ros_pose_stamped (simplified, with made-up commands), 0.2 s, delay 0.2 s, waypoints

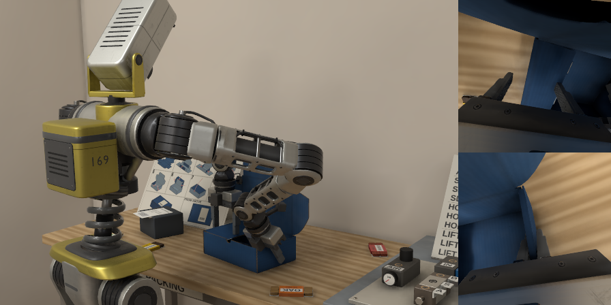R 456 -144 25, 56 -2 -83, -4 -100 0, 9. L 456 72 71, 0 0 -100, -4 -100 0, 85. Base. Camera -778 -1269 617, 67 72 -17, 73 -69 -2
right_pose: {position: {x: 0.4563, y: -0.1445, z: 0.0248}, orientation: {x: 0.956, y: -0.021, z: 0.291, w: 0.005}}
right_gripper: {position: 0.0094}
left_pose: {position: {x: 0.4558, y: 0.0723, z: 0.0712}, orientation: {x: 1.000, y: -0.018, z: 0.000, w: 0.001}}
left_gripper: {position: 0.0853}
base: {forward: 0.0000, left: 0.0000, turn_left: 0.000}

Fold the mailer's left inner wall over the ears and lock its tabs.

right_pose: {position: {x: 0.4578, y: -0.1458, z: 0.0188}, orientation: {x: 0.954, y: -0.020, z: 0.299, w: 0.006}}
right_gripper: {position: 0.0084}
left_pose: {position: {x: 0.4558, y: 0.0751, z: 0.0612}, orientation: {x: 1.000, y: -0.019, z: -0.001, w: 0.000}}
base: {forward: -0.0005, left: 0.0000, turn_left: 0.000}
